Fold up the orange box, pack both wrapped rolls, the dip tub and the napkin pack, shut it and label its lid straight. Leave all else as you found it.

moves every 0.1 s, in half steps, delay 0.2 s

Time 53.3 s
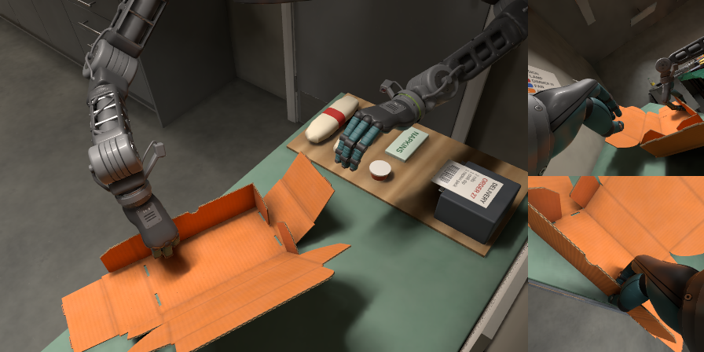C548 R433691383482596521561528425000t517538623i522552625m504550623r488546621e398644476 L526649393442565451550576542011t515466624i521440626m504440625r487439621e635630485

R471504518497488497500
R483510516491494487500
R485516516483498480500 L496500505498500499500
R482522518478500476500 L466492527492498493500
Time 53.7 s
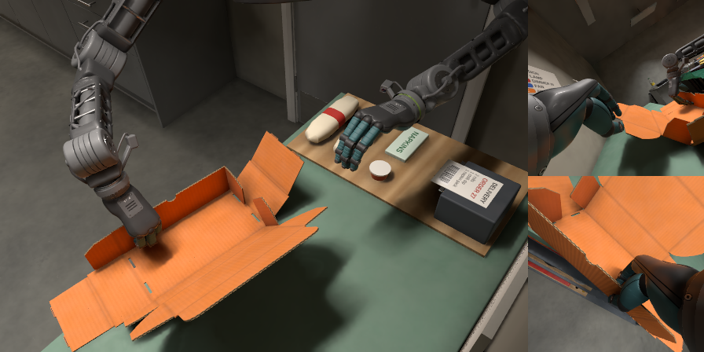C548 R424691387482597516570524433000t518538623i522552624m504550623r488546621e392643482 L526649392442565451550576542012t515467624i521440625m504440625r487439621e635630485

R483526520477500474500 L434482553486496485500
R484526518477500472500 L420474561482494482500e471536491
R488524511477500472500 L422472562481494481500
R494526505477500474500 L423472560481494481500
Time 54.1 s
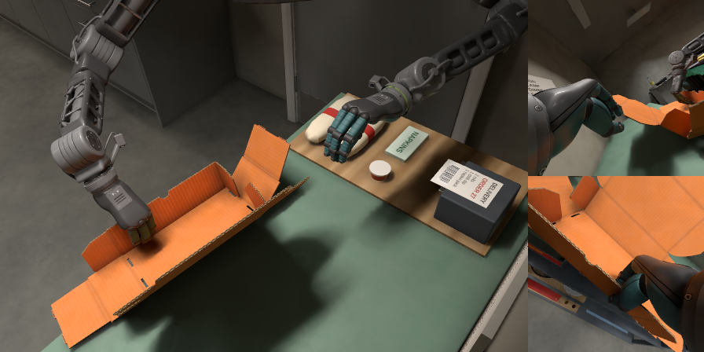C548 R421695390501600499573498432000t517538623i522552624m504550623r488547621e388646495 L517646399447565445554575537012t515467624i521440625m504440625r487439621e631637485

R497526503477500474500 L423474560481494481500
R498526501475500471500 L421474559481494480500
R498526501475502471500 L420474561481494480500
R498528499475502473500 L423474560481494481500
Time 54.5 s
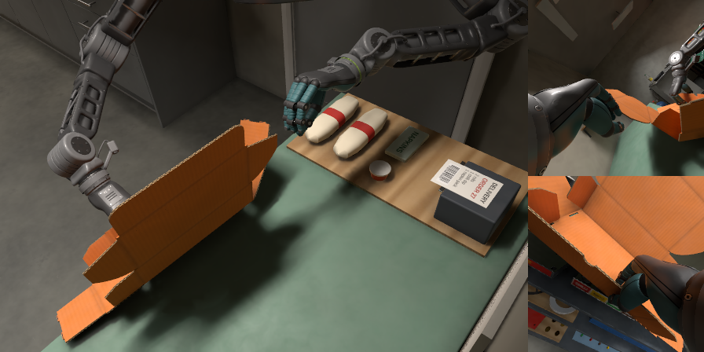C548 R420699391522596481570471435000t517538623i522551624m504550623r488547621e392653503 L500640412459562433563572529012t515467624i521440625m504440625r487439621e620644479

R498528499475500473500 L423476560482494482500e412526458
R501526498475500473500 L421474559482494482500e405518456
R504524495477502472500m501493496r501496498 L422474558481494481500
R505524491477502472500 L422476558481494481500
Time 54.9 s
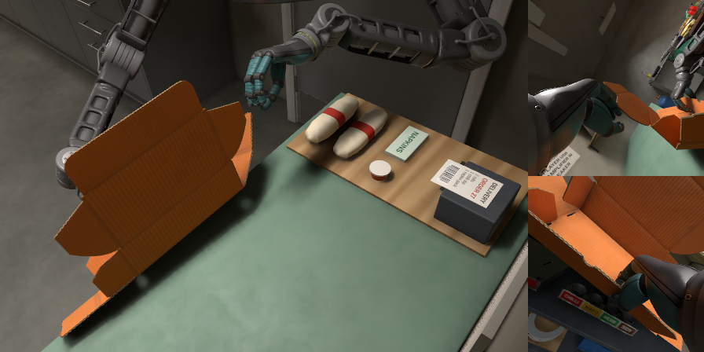C548 R421704391541584464561446443000t517538623i522551624m504550623r488547621e402661505 L484634425471557423572566523012t515467624i521440625m504440625r487439621e601650470

R505524489475500473500 L427478555484494483500
R505522489475500473500 L456486535491496489500
R507520490479500475500 L486494512
R511514493486500483500
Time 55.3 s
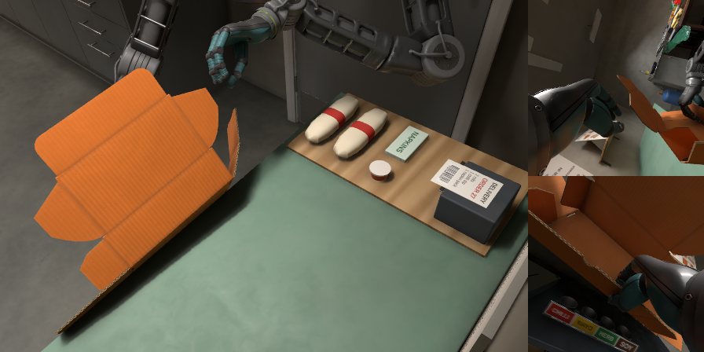C548 R422709389556566450548425455000t517538623i522551624m504550623r488547621e412666498 L468629437482550415579559518012t515467624i521440625m504440625r487439621e580652465

hold
R501500496
hold
hold
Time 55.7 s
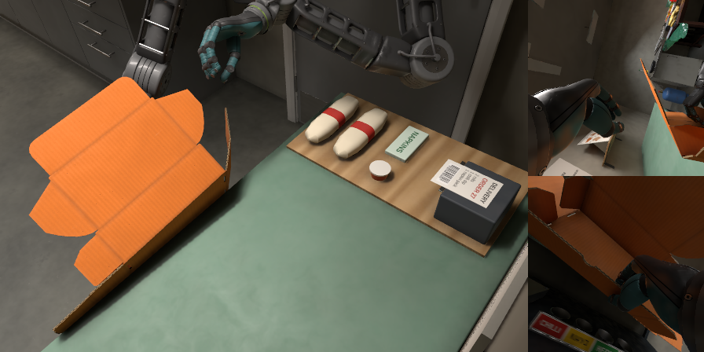C548 R423710388563555445540416462000t517538623i522551624m504550623r488547621e414665493 L468628438482550415579559518012t515467624i521440625m504440625r487439621e579652465

hold
L501500496
L500500494
hold
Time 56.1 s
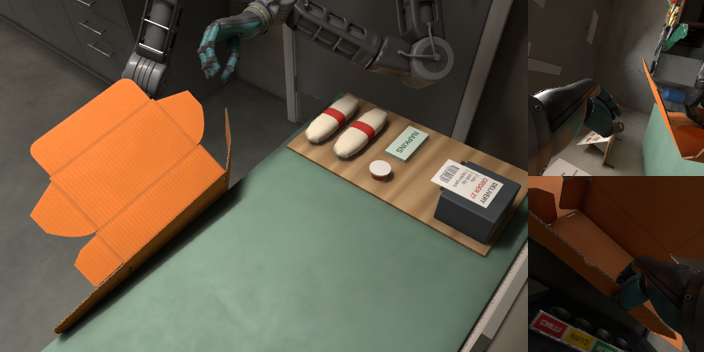C548 R423710388563555445540417462000t517538623i522551624m504550623r488547621e414665493 L468628438482550415579559518012t515467624i521440625m504440625r487439621e580652465

hold
hold
R502500499498502499500 L486526517495500503500e495510511
R502502501497502497500 L474550532494498506500e487524523
L475544528494498505500
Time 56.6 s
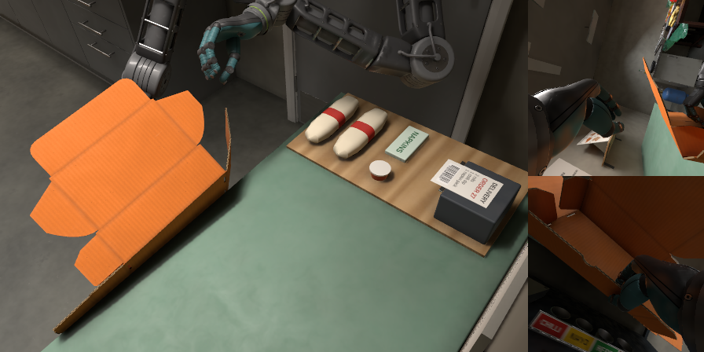C548 R423710388563555445540417462000t517538623i522551624m504550623r488547621e414665494 L467629437482549415579559518012t515467624i521440625m504440625r487439621e579653466

L483526509497498503500
L480514490
L474510475
L467508465
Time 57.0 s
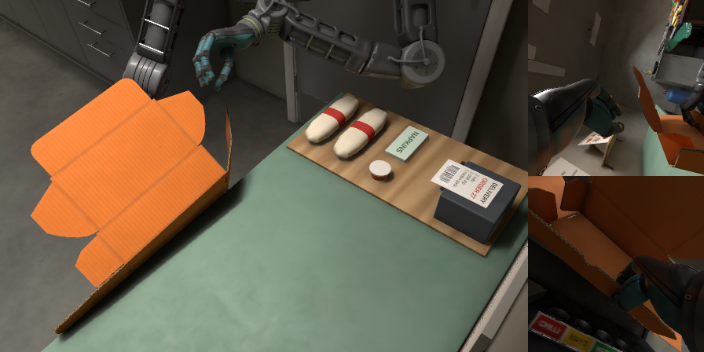C548 R423711389563553444538415463000t517538623i522551624m504550623r488547621e415666493 L462637441482546413576562517012t515467624i521440625m504440625r487439621e576656469

L465508464
L472512481
L480520502
L479540521e486510512
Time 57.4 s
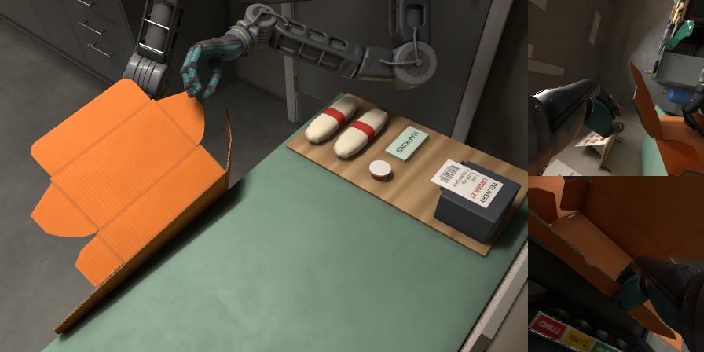C548 R423711389563553444538415463000t517538623i522551624m504550623r488547621e415666493 L455638435482546413576562517012t515467624i521440625m504440625r487439621e571655468

L473554534e481516519
L474560536e482520524
L480562531e486520525
L486556525e491516522
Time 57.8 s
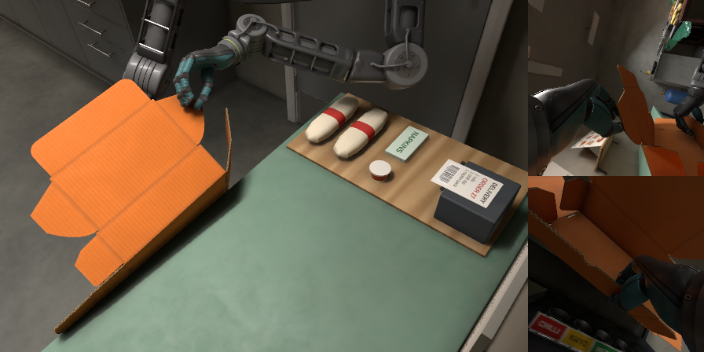C548 R423711389563553444538415463000t517538623i522551624m504550623r488547621e415666493 L450648440482546413576562517012t515467624i521440625m504440625r487439621e567659472

R501500498 L492546525
L513526533
L535506542
L541496542t501500500
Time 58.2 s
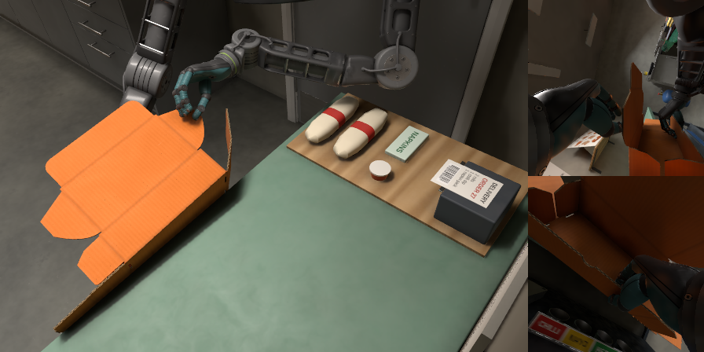C548 R424711389563553444538415463000t517538624i522551624m504550623r488547621e415665493 L447658445482545413576563517012t514467624i521440625m504440625r487439621e566661476

L536494534
L524498524501500498500
Rr501494497 L519504519503502497500e517500499
L525516520509504492500e523498499
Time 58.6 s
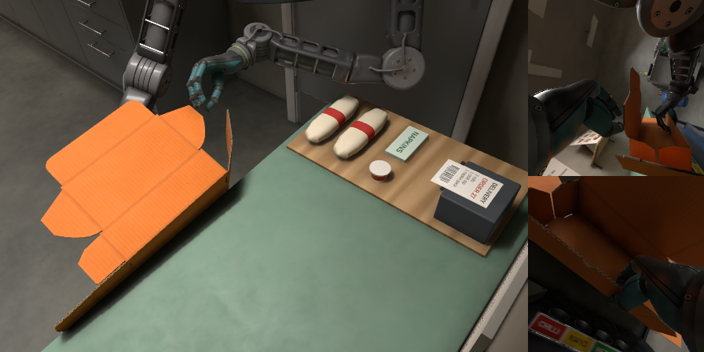C548 R423710389563553444538415463000t517538624i522551624m504550623r488548621e415665493 L455658454482546413576562517012t515467624i521440625m504440625r487439621e573664480

L532528526514506488500
L541542536520508483500
Rt504533483r502496498 L550550542523510480500
L552554543524510478500
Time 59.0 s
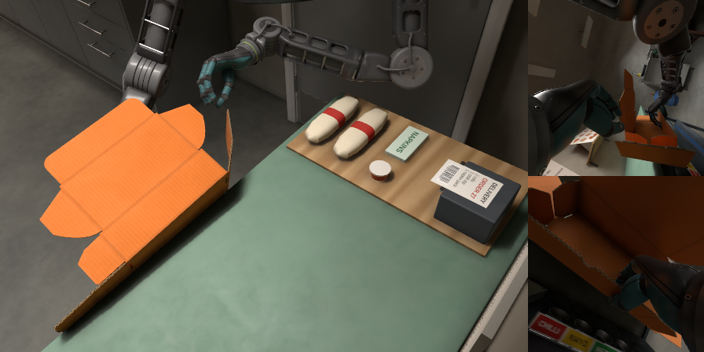C548 R423710389563553444538415463000t517538624i522551624m504550623r487547621e415665493 L461663460482554418581555518012t515467624i521440625m504440625r487439621e579664481

Rr501495497 L546550539522510477500e541496504
L528530523515506486500e523494499
hold
hold
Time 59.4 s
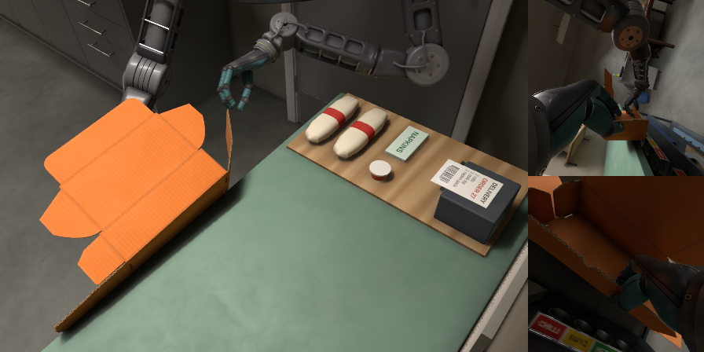C548 R423710389563553444538415463000t517538624i522551624m504550623r488547621e415665493 L472674469486569429590539519012t515467624i521440625m504440625r487439621e588664482

L500500500
hold
Le499496491
Le494488477
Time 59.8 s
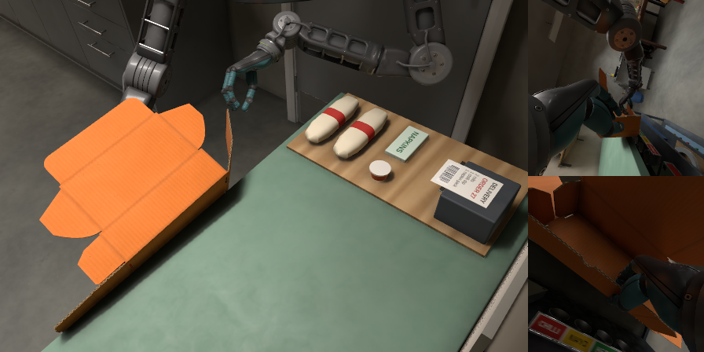C548 R423710389563553444538415463000t517538624i522551624m504550623r487547621e415665493 L472675469486570430590538520012t515467624i521440625m504440625r487439621e588664482

Le492480466
L501500498t500502500i500498500m500498500r500498500e492478466
L508524488499500502500t500514500i500486500m500486500r500490500e513490491
L518560476498498506500i500487500r500490500e536500513
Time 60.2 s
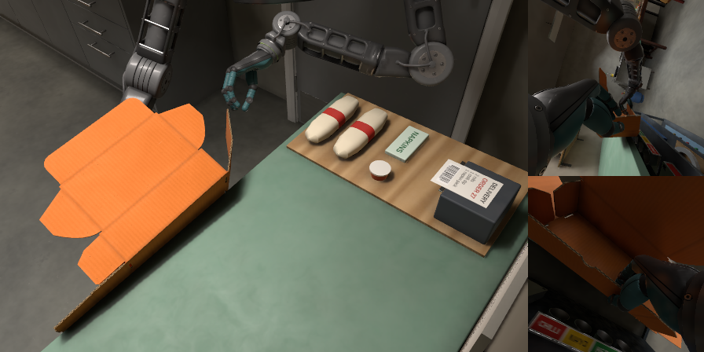C548 R423710389563553444538415463000t517538624i522551624m504550623r487547621e415665493 L472675469486570430590538520013t515467624i521439625m504439625r487439621e587660476

L522568475498498506500r500489500
L515550479r500494500
L503530484499500502500
L495518484499500502500
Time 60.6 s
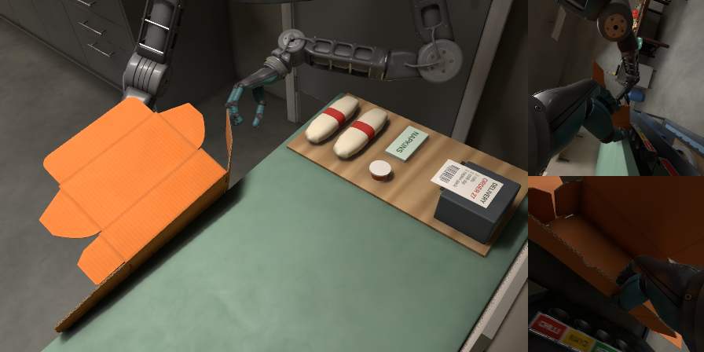C548 R423711389563553444538415463000t517538624i522551624m504550623r487547621e415665493 L475686464485568429589541520039t515480624i521426625m504426625r487426621e593660479

L476512470499500502500
L451508454499502504500
L438506443499502504500e447494473
L435506438
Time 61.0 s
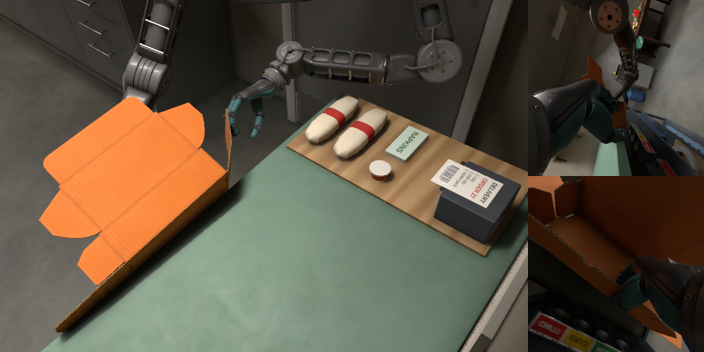C548 R424711389563553444538415463000t517538624i522551624m504550623r487547621e415665493 L470690458483568428588543520040t515481624i521426625m504426625r487425621e589660477

L442504443
L453504454
L461504457504500495500
L464502455505498489500
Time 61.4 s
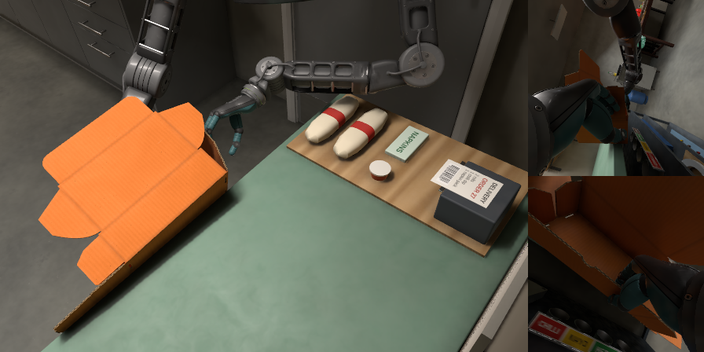C548 R423710389563553444538415463000t517538624i522551624m504550623r487547621e415665493 L457691446483567428588544519040t515481624i521426625m504426625r487425621e578659473

L470500461503496490500e458484481
L479500473500494492500
L482504471497490491500
L475508459493484489500r500494502e444490493
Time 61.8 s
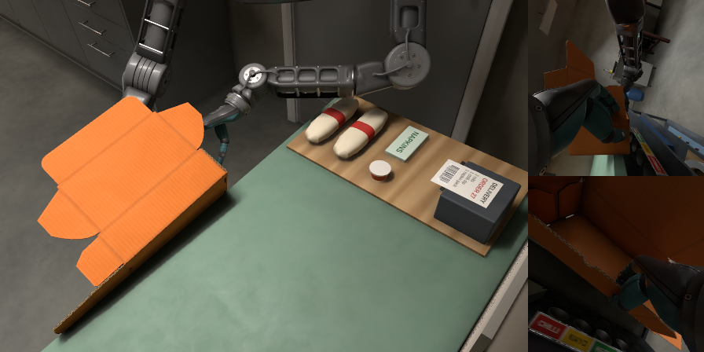C548 R423710388563553443538415463000t517538624i522551624m504549623r487547620e415665493 L450691439489570429590537522039t515481624i521426625m504428625r488430620e569656470

L481512454491476489500m499495502r500492503e436490497
Rt504534482m501495497r501497499 L493512456489470488500m499493503r499487504e436496510
L506514460490466486500m500497501r499485505
L511512472490466484500m500500499r499492502
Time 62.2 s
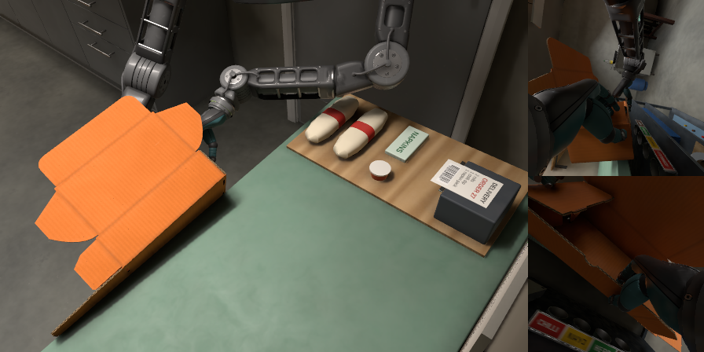C548 R422710389563554443538416463000t517538624i522551624m504549623r487546620e415665493 L446691433506564424588533534040t515481624i521426625m504425626r488426621e557655470

L511508476495468482500m500501499r499495502
L515506473502472480500t500499500r499499501
L521506473506480481500m500502500r499502500
L527506475507488483500r500506499e492502506
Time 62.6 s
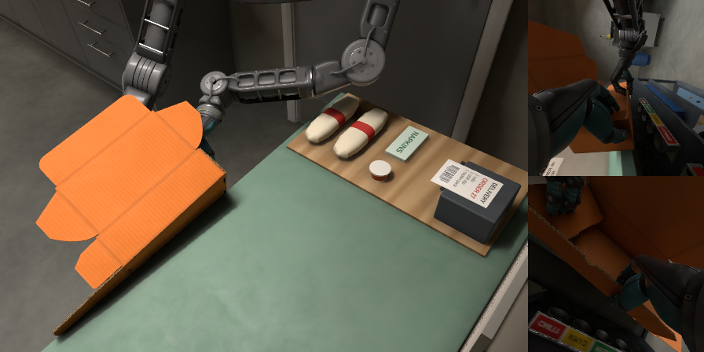C548 R423710389563553443538415463000t517538624i522551624m505550623r488546620e415665493 L449693427531559426581523553042t515482625i521426625m504424625r487418623e545655475

L533506481508496488500t500498500r501506499e515512505
Rt502533483m500494497r501498499 L544508486509502490500t499498500m500502500r501506499e538520505
L538506491509504492500t500499500m500502500r500505499e534518506
L520504496503502497500r500505499
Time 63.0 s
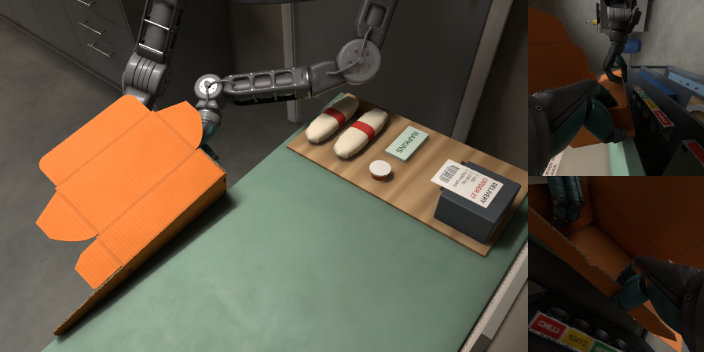C548 R423710389563553444538415463000t517538624i522551624m505550623r488546620e415666493 L455694423540560431581512558040t515480625i521426625m504425625r488423622e547657476

hold
hold
Lt500498500i500503500r500502500
Lt500495500i500505500m500501500r500501500
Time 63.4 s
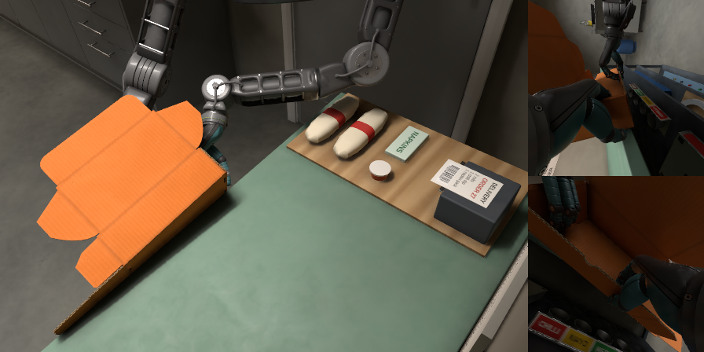C548 R423710389563553444538415463000t517538624i522551624m504550623r488546621e415666493 L457695423541560431582510557039t515480624i521426625m504426625r488425621e549658476

Li500505500m500501500r500501500
Lt500495500i500505500m500501500r500501500
Lt500495500i500500499m500500499r500501500
Lm500500499
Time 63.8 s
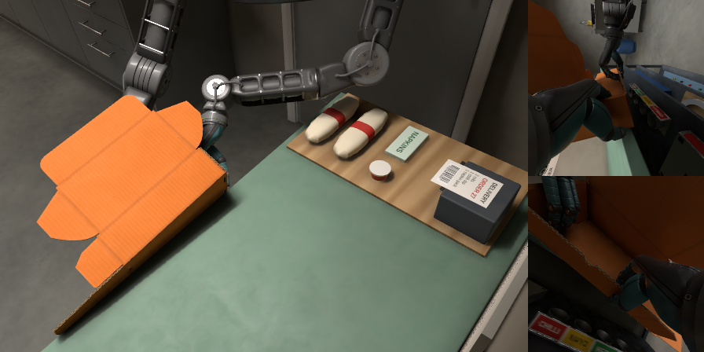C548 R423710389563553444538415463000t517538624i522551624m504550623r488546621e415666493 L457695423541560431582510557032t515475625i521430626m504426625r488424622e549658476

Lt500496500m500500501
Lt500496500i500499501m500499501
Lt500496500i500499501r500501500
Lt500498499i500501500m500502499
Lt501485495i499509498m500506498r500503499
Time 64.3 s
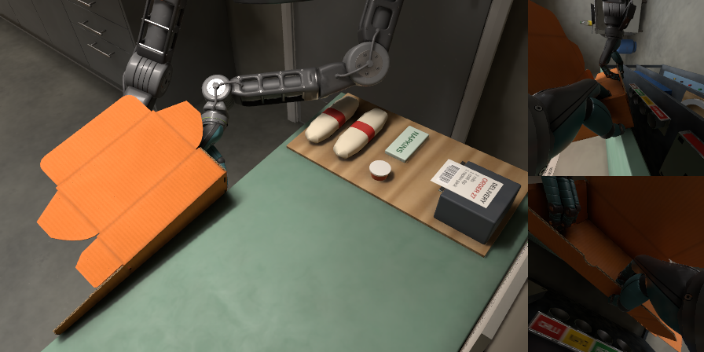C548 R423711389563553443538415463000t517538624i522551624m504550623r488546621e415666493 L457695423541560431582510557029t515470625i521428626m504425626r488423622e549658476

Lt503473488i499516495m500510497r500505499
Lt504467485i499519494m500511497r500506499
hold
Lm500510497r500505499
Lr500505499
